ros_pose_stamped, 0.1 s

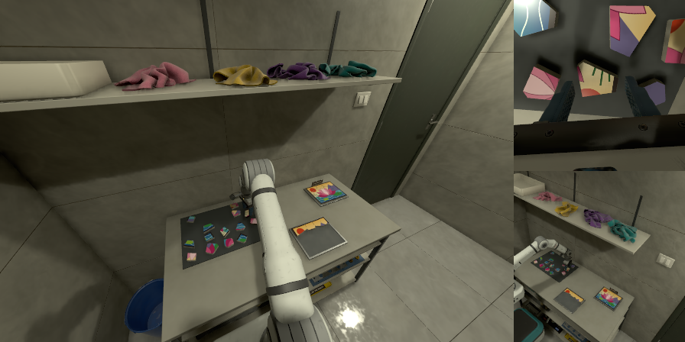R 704 -119 40, 0 0 -100, 99 17 0, 63. Base. Camera 5 115 824, 76 -32 -56, -39 -92 0
pose: {position: {x: 0.7039, y: -0.1191, z: 0.0399}, orientation: {x: -0.643, y: -0.766, z: 0.002, w: 0.000}}
gripper: {position: 0.0627}
base: {forward: 0.0000, left: 0.0000, turn_left: 0.000}

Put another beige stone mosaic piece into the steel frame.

pose: {position: {x: 0.7032, y: -0.1187, z: 0.0296}, orientation: {x: -0.643, y: -0.765, z: 0.002, w: 0.000}}
base: {forward: 0.0001, left: 0.0000, turn_left: 0.000}
